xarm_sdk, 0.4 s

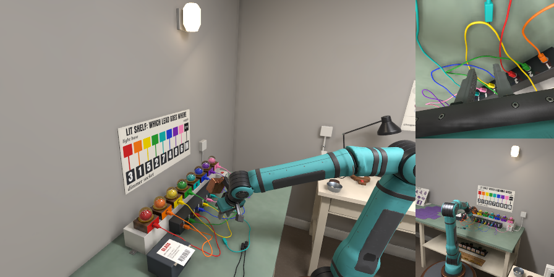R 482 186 93, 43 -16 -89, 34 94 0, 30. Camera 5 828 681, 64 -71 -29, -74 -67 1
arm.set_servo_cartesian([481.9, 185.8, 92.9, -179.9, 27.4, 160.2])
arm.set_gripper_position(230)

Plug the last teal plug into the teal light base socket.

arm.set_servo_cartesian([430.7, 236.1, 62.8, -180.2, 26.2, 152.3])
